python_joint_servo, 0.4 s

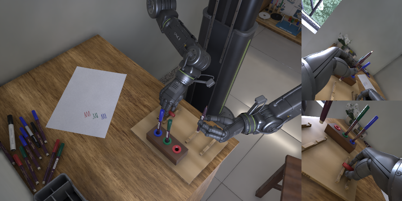R joints 8 -1 -68 88 -37 -76 73, 362 106 31, 16 0 -99, 99 -1 16, 9, tips 13 24 105, 13 54 105, 5 36 62, -8 34 56, -18 33 50. L joints -22 53 -28 95 30 39 94, 376 240 130, 37 -93 -1, -93 -37 -3, 5, tips 12 -30 105, 19 -49 105, 6 -48 106, -8 -36 47, -18 -35 43. Torso joints 799. Base. Camera 788 415 763, -44 -42 -79, -71 71 2
right.servo_j([0.140, -0.023, -1.181, 1.537, -0.639, -1.328, 1.270])
right.gripper.move(0.009)
right.move_thumb(0.013, 0.024, 0.105)
right.move_index(0.013, 0.054, 0.105)
right.move_middle(0.005, 0.036, 0.062)
right.move_ring(-0.008, 0.034, 0.056)
right.move_little(-0.018, 0.033, 0.050)
left.servo_j([-0.379, 0.917, -0.482, 1.655, 0.519, 0.686, 1.649])
left.gripper.move(0.005)
left.move_thumb(0.012, -0.030, 0.105)
left.move_index(0.019, -0.049, 0.105)
left.move_middle(0.006, -0.048, 0.106)
left.move_ring(-0.008, -0.036, 0.047)
left.move_little(-0.018, -0.035, 0.043)
torso.move(0.799)
base.move(0.000, 0.000, 0.000)

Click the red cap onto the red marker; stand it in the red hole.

right.servo_j([0.138, -0.021, -1.181, 1.538, -0.640, -1.328, 1.272])
right.gripper.move(0.001)
right.move_thumb(0.013, 0.032, 0.105)
right.move_index(0.014, 0.045, 0.106)
right.move_ring(-0.008, 0.034, 0.055)
right.move_little(-0.018, 0.033, 0.049)
left.gripper.move(0.000)
left.move_thumb(0.013, -0.041, 0.102)
left.move_index(0.019, -0.045, 0.104)
left.move_middle(0.005, -0.042, 0.104)
left.move_ring(-0.008, -0.035, 0.047)
left.move_little(-0.018, -0.035, 0.042)
